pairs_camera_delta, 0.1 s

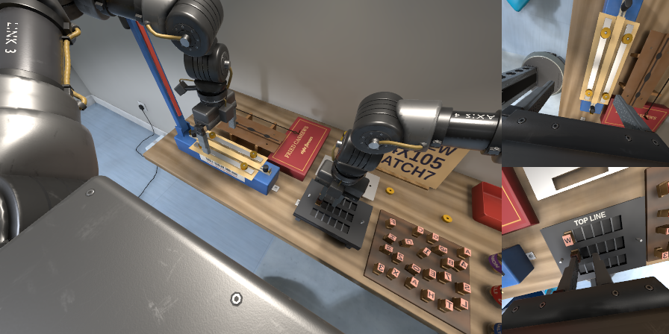R 224 91 587, 0 60 80, 82 46 -35, 27. L -88 -88 584, 0 60 80, 53 -67 51, 110. Base. Camera 621, 0 -60 -80

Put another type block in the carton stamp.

R: position x=+45 y=+23 z=-18 rotation rx=+0.0 ry=+7.2 rz=+9.7 | L: position x=+1 y=+0 z=-1 rotation rx=+0.0 ry=-0.1 rz=+0.0 | base forward=+0 left=+0 turn_left=+0.0
